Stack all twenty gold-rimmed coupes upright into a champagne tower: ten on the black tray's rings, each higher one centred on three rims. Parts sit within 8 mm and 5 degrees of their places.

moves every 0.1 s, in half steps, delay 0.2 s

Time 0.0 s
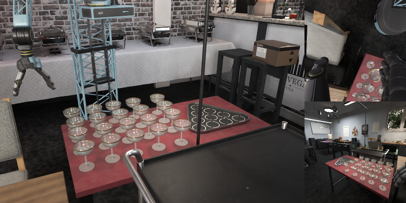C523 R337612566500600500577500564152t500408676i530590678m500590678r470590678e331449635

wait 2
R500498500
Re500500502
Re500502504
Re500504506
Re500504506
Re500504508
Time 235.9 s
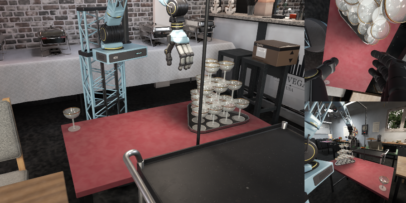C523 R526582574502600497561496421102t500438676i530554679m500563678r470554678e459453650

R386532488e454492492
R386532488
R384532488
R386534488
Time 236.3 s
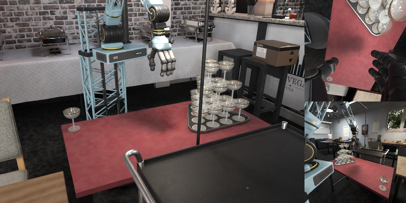C523 R503589571502600498561497421102t500438676i530554679m500563678r470554678e450450650

R388534488
R386534488
R386532488
R386532488502500502500
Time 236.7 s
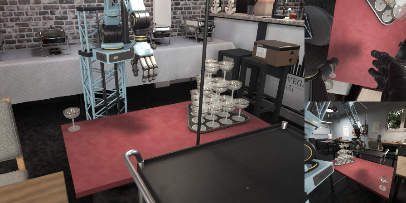C523 R480596569502600498561497421102t500438676i530554679m500563678r470554678e442449648

R386532490
R386534488
R386534488
R386534488
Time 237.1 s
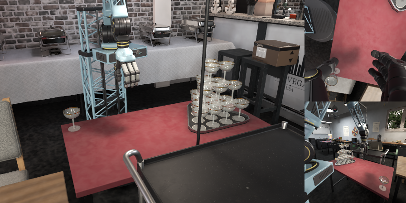C523 R457603566501600499562498421102t500438676i530554679m500563678r470554678e434450645

R386532488
R386532488
R386532488
R386532488502502502500
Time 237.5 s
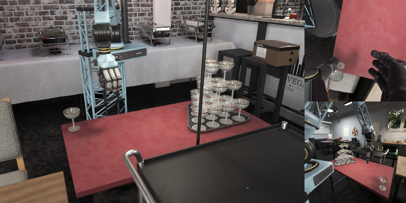C523 R434610564501600499562498421102t500438676i530554679m500563678r470554678e424453640

R386534490
R388534488
R392536488
R402536489
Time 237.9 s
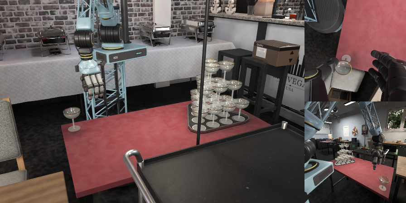C523 R411616561501600500561499421102t500438676i530554679m500563678r470554678e414457634

R422540494
R442538495
R466534498
R482528497
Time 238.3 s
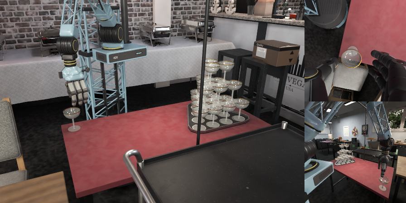C523 R391624559501600500561500421102t500438676i530554679m500563678r470554678e403463628

R492518500500500502500
R498512500
R500506500
hold
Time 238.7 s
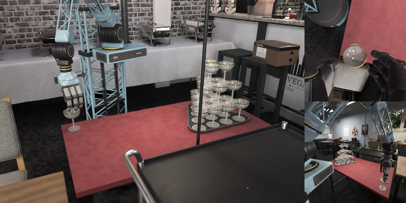C523 R386630559500600500561500421102t500438676i530554679m500563678r470554678e399466625

hold
hold
R502512500
R502528500
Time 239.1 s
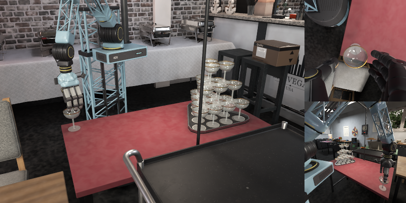C523 R386631559500600500561500421102t500438676i530554679m500563678r470554678e399467624

R502542500
R502544500
R502538500
R500526500
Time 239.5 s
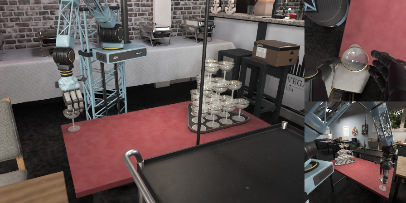C523 R386637559500600500561500421102t500438676i530554679m500563678r470554678e399470621

R500512500
hold
hold
hold
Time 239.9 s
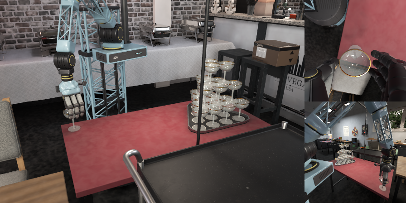C523 R386641559500600500561500421102t500438676i530554679m500563678r470554678e398473618

Rt500509500i500494500m500494500r500494500
hold
Rt500509500i500494500m500494500
Rt500509500i500494500m500494500r500496500
R500500500t500508500i500494500m500494500r500496500
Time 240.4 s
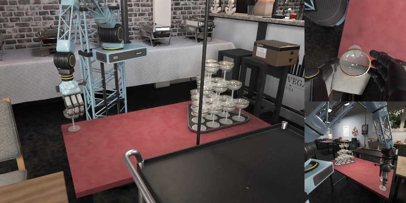C523 R386641559500600500561500421090t500444676i530549679m500558678r470550678e398473618

Rt500508500i500495500m500494500r500496500
Rt500509500i500495500m500494500r500496501
Ri500495500
Rt500509499i500494499r500496500
Rt500508499r500495500
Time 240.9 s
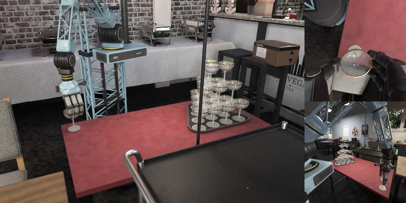C523 R386641559500600500561500421079t500451676i530543679m500554678r470546679e398473618

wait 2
R500488500i500496500
R502474500
R514452503
R530438506
R558434509
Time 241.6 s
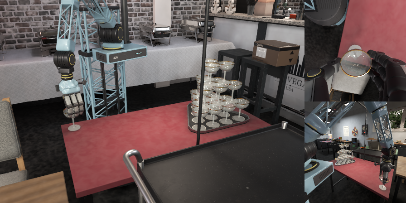C523 R386639558500600500561500421079t500451676i530543679m500553678r470545679e399472619

R581440512
R597446515
R601446516
R603448518
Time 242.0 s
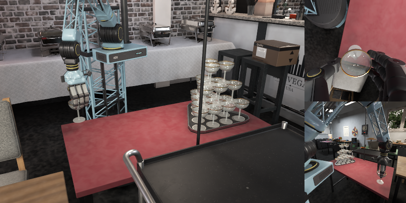C523 R396627560500600500561500421079t500451676i530543679m500553678r470545679e406463627

R605450516
R605452516
R605450516
R605448516
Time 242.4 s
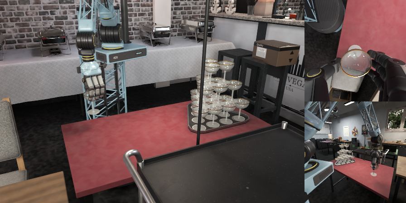C523 R417617564500600500561500421079t500451676i530543679m500553678r470545679e418456635

R605450516
R603452516
R603450516
R603450516
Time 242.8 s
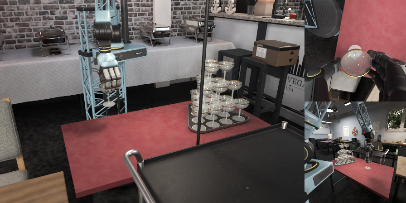C523 R439607567499600500561500421079t500451676i530543679m500553678r470545679e428451643

R605450516e522488529
R603450516e521490525
R603450516e525492525
R605450516
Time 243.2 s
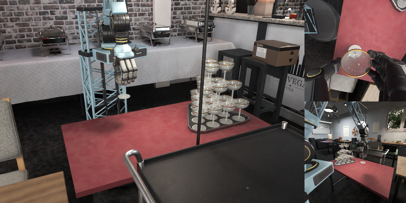C523 R460597570499600500561500421079t500451676i530543679m500553678r470545679e435447650

R605452518
R603450516
R603450516
R605450516500498498500
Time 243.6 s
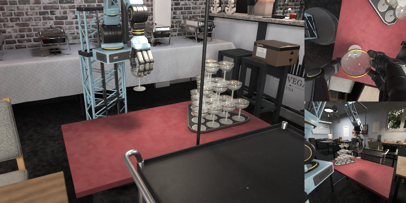C523 R481587573499600500561500421079t500451676i530543679m500553678r470545679e441446655

R605450516
R603450516
R605450516
R605452518
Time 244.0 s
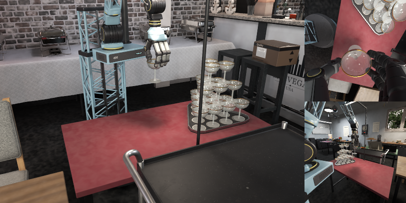C523 R502577577500600500561500421079t500451676i530543679m500553678r470545679e446446658

R603452518
R603450516
R603450514
R605450516
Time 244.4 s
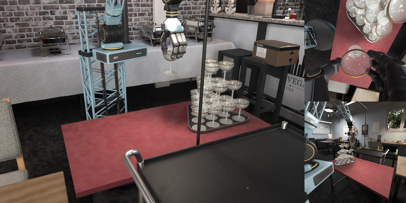C523 R523567580500600500561500421079t500451676i530543679m500553678r470545679e453447658

R603452516
R605450518
R603452518
R605452518
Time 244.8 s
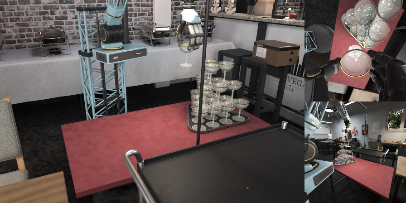C523 R545556583500600500561500421079t500451676i530543679m500553678r470545679e462451656

R603454516
R601464514
R595478513
R577500512
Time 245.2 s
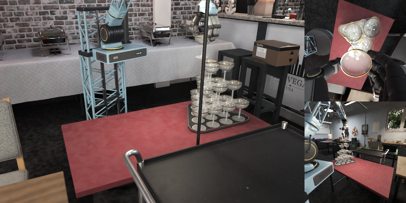C523 R566547587500600500561500421079t500451676i530543679m500553678r470545679e474457654

R556518509
R528526504
R512524501
R500518502
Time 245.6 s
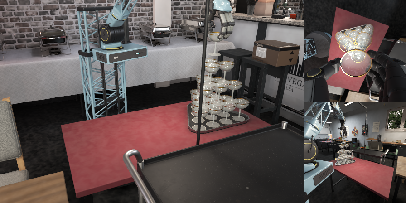C523 R582546589499600500561500421079t500451676i530543679m500553678r470545679e485465651

R498512502
R500504500
hold
R500500500
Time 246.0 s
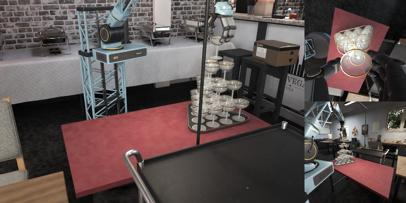C523 R584550590500600500562500421079t500451676i530543679m500553678r470545679e486466650

hold
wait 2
R498502502498500500500
R498506504494500500500
R498514506494500500500
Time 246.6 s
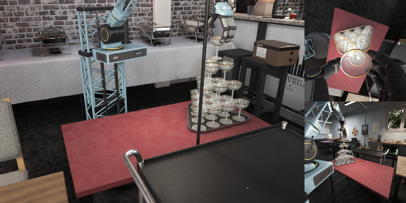C523 R584550589500600500562500421079t500451676i530543679m500553678r470545679e486466650

R500518506494500498500
R498522504
R498520502
R500516502
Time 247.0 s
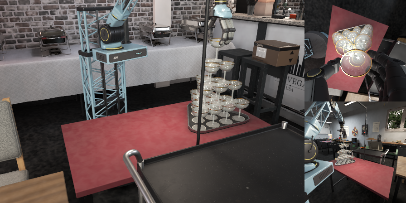C523 R583554590501600496562496421079t500451676i530543679m500553678r470545679e485464652

R500510500
R500504500
hold
hold
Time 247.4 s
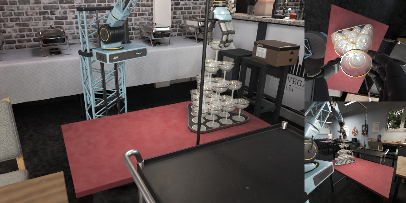C523 R583557591501600496562496421079t500451676i530543679m500553678r470545679e485464652

Rt500492500i500506500m500506500r500506500
hold
Rt500492500m500506500r500506500
Rt500492500i500506500m500506500r500505500
Rt500493500i500505500r500504500
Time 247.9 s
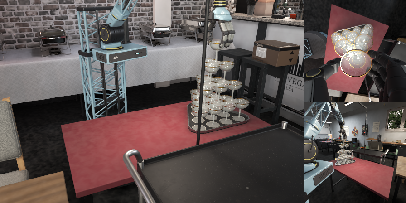C523 R583557591501600496562496421087t500447676i530546679m500557679r470549679e485464652

hold
Rt500496500i500504499r500502499
Rt500498500
hold
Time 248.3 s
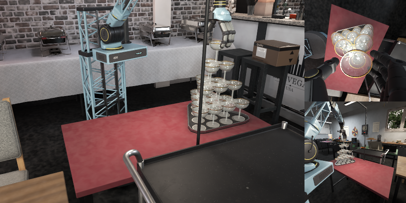C523 R583557591501600496562496421100t500439676i530552679m500562679r470553679e485464652

hold
R500490500t500499500i500507500m500499500r500507500
R498476500500500502500t500496500i500510500m500502500r500510500
R492456502t500492500i500512500m500506500r500513500
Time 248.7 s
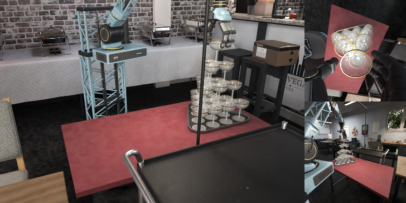C523 R583557591501600496562496421101t500438676i530555678m500563679r470555678e485464652

R482446503t500489500i500512500m500509500r500512500
R454452505t500487500i500512500m500511500r500512500
R427466508502500500500t500489500i500512500m500511499r500511500
R405480509t500488500i500511500m500511500r500511500
